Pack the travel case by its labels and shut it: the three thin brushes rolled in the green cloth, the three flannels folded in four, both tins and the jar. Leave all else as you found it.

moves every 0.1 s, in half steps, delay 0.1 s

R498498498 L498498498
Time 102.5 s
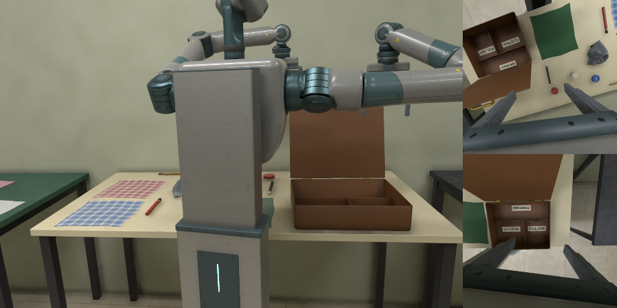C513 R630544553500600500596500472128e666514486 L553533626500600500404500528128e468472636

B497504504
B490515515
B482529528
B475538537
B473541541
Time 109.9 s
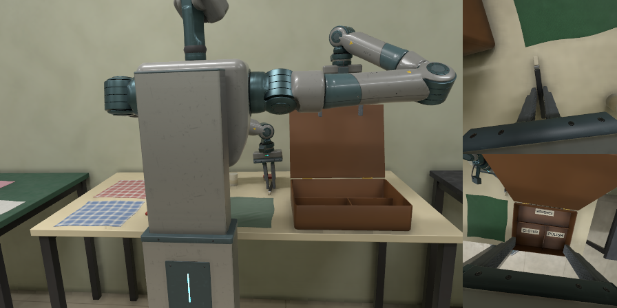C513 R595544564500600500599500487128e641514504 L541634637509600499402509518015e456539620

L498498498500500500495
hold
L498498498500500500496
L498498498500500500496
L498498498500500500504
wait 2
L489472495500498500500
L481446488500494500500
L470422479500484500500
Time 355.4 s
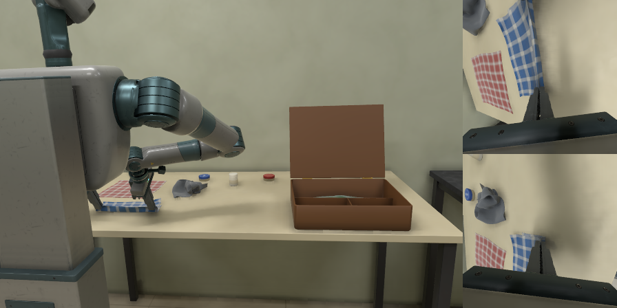C513 R416630578505586550489551414002e495563560 L361630585508586550490551415003e276551572

R501508492 L499508494e560432556
hold
R500500496
hold
hold
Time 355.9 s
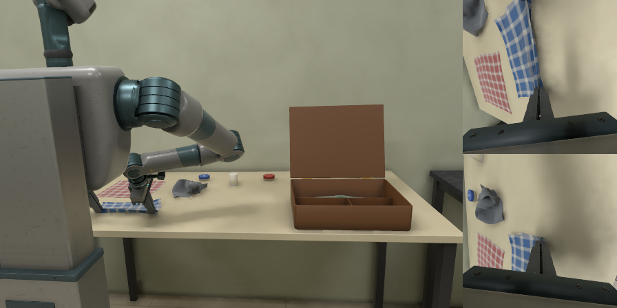C513 R416633577505584554489554417002e494566559 L361633584509584554490555417003e285542580

hold
R503484506496500500500 L503482506494500501500e489488495
R504466514490500501500 L502466514490500503500e477474494
R505448524482500502500 L502448522482500504500e473448497
R503440528478500502500 L503440528480500502500e482426502
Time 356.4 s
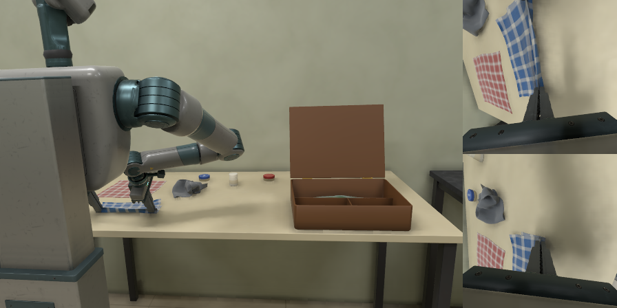C513 R416631578505585552489552416002e495564560 L361631585508585552490552415003e283540580

R506434534476500503500 L506434534476500503500
R506432538476500503500 L506432538476500503500
R507434546476500503500 L507434546476500505500
R508440553478500502500 L508440551478500504500
R509450561480500502500 L509448561480500502500
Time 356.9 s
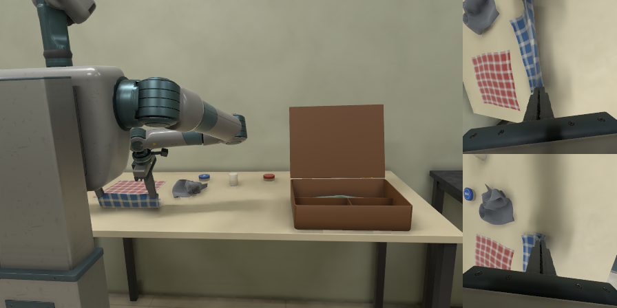C513 R417618585504593537488537408002e499550563 L361618592506593537488538408003e280523580

R509456567484500504500 L511456567482500502500
R510462569486500504500 L512460571484500502500e519452508
R510464569486500504500 L512464569486500502500e521458510
R511466567488500501500 L509466565488500501500
R509468561488500501500 L509468561488500501500
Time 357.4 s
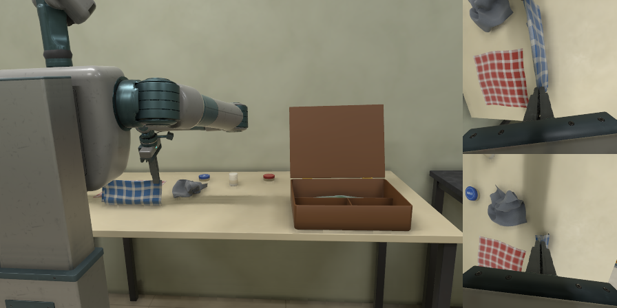C513 R419609600502597525488525404002e500540565 L364609607504597524488525404003e282511581

R508472553490500501500 L508472553490500501500
R507474547492500501500 L507474547492500501500
R507478542492500501500 L504478540492500501500
R506482534494500501500 L504482534
R505484528496500500500 L505484526496500500500
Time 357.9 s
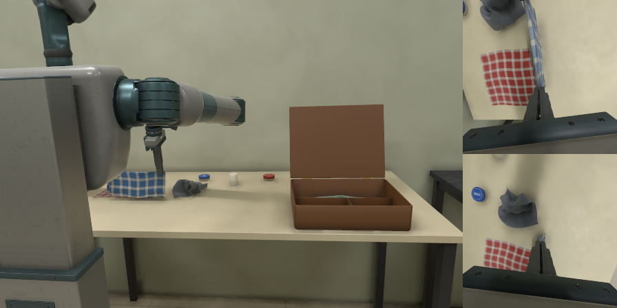C513 R420603612501599517488517402002e498535568 L365603619504599517488517402003e286507583

R504488520496500500500 L504488520496500502500
R503492512
hold
L500496500500500500500
hold
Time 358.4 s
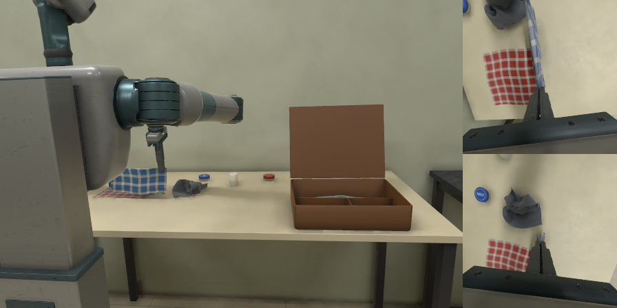C513 R421601616501599514488514402002e496534569 L366601623503599514488514402003e289506584

hold
hold
R502498498
R502500496 L502502496
R501510494502500500500 L499512494
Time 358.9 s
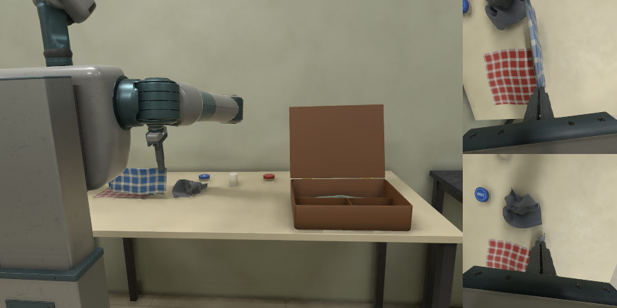C513 R421601616501599514488514402002e496534569 L366601623503599514488514402003e288506584

R501524488 L499526488502500500500
R498538484504500502500 L498538484
R498544480506500501500 L498544480504500500500e500522502
R497542470506500501500 L497542472506500499500
R498536460508500499500 L498536462508500499500
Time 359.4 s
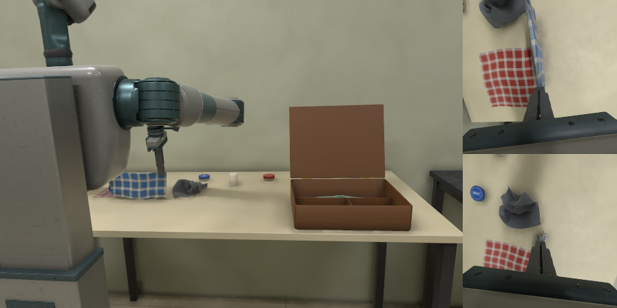C513 R420607614500599516488516402002e497537567 L365607621504599515488515402003e288509584

R495522450508500499500 L495524450508500499500
R494512444508500499500 L494512444508500499500
R494504442508500499500 L494504442508500499500
R496502444506500499500 L494502444508500499500
R495502450506500499500 L494502448506500499500
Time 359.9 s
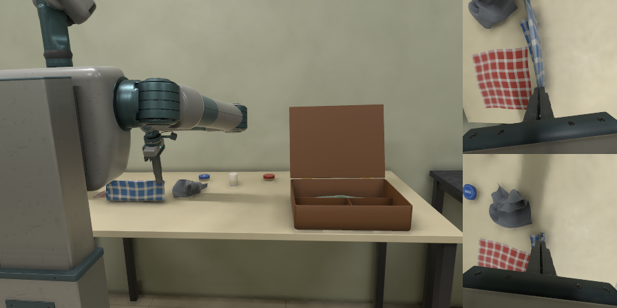C513 R419612605501598522488522403002e500542565 L364612612504598521488521403003e285512583

R495502454506500499500 L495502454506500499500e489506495
R496500460 L496500460e494504497
R496500464504500498500 L496500464504498500500e498504498
R497500470e498498502 L497500470504498500500
R497500476502500500500 L498500478
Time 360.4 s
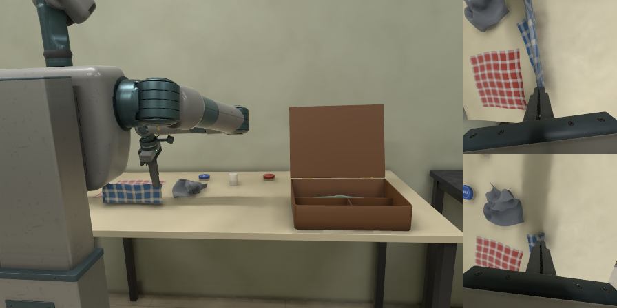C513 R418612596501596526488526404002e501544564 L363613602505597525488526404003e282514581

R500498486502500500500 L500498484
L501498492
hold
hold
hold
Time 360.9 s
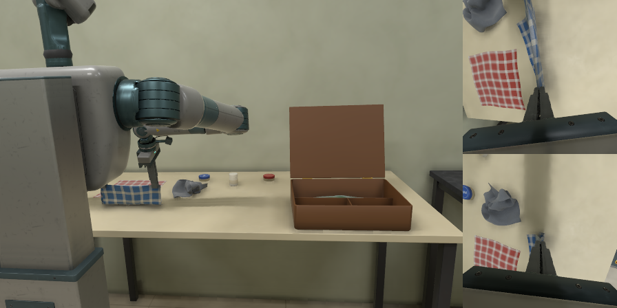C513 R418613593501596527488527405002e501543564 L363613600505596526489527404003e281514581

R498506486502500500500 L498506486502500500500
R497514472504500500500 L497514472504502500500
R496520460504500500500 L496520460506502499500
R495524456504500500500 L495522456
R495526454504500500500 L495524454504500500500
R495528454504500500500 L495526454504500500500
